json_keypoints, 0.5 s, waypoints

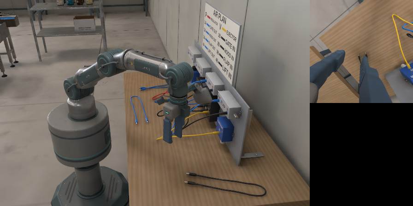R 529 -507 1017, 0 0 -100, 70 71 0, 44. Base. Camera 444 -1384 1663, 0 87 -50, 100 -1 -1
{"arm": {"points": [529.1, -506.8, 1137.1, 506.8, -530.1, 1017.2, 552.0, -484.5, 1017.1]}, "base": [0.0, 0.0, 0.000]}

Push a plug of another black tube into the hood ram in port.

{"arm": {"points": [520.5, -528.3, 1123.2, 501.0, -528.7, 1000.5, 564.9, -530.5, 1007.2]}, "base": [0.1, 0.1, 0.000]}
